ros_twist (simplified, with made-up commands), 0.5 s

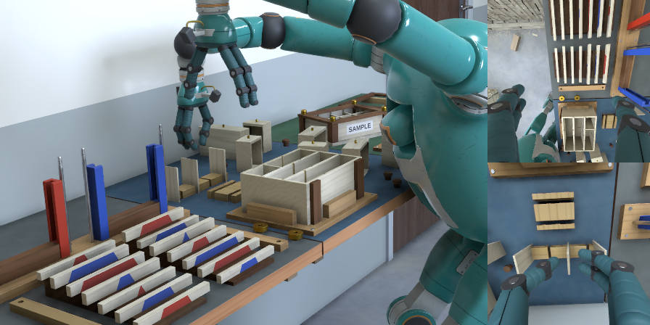R 589 -198 133, -1 1 -100, 71 70 0, 28, tips 0 -23 146, 12 22 147, -12 22 146. L 584 247 328, -1 0 -100, 63 -77 -1, 126, tips 0 75 145, 12 -74 147, -12 -74 147. Base. Camera 753 1672 598, -14 -95 -27, -99 16 -5

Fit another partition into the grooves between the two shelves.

right_twist: {linear: {x: 0.032, y: -0.034, z: -0.020}, angular: {x: 0.00, y: 0.00, z: 0.00}}
right_gripper: {position: 0.028}
right_thumb: {thumb_x: 0.000, thumb_y: 0.000, thumb_z: 0.000}
right_index: {index_x: 0.000, index_y: 0.000, index_z: 0.000}
right_middle: {middle_x: 0.000, middle_y: 0.000, middle_z: 0.000}
left_twist: {linear: {x: 0.000, y: 0.000, z: 0.000}, angular: {x: 0.00, y: 0.00, z: 0.00}}
left_gripper: {position: 0.126}
left_thumb: {thumb_x: 0.000, thumb_y: 0.000, thumb_z: 0.000}
left_index: {index_x: 0.000, index_y: 0.000, index_z: 0.000}
left_middle: {middle_x: 0.000, middle_y: 0.000, middle_z: 0.000}
cmd_vel: {linear: {x: 0.000, y: 0.000}, angular: {z: 0.000}}
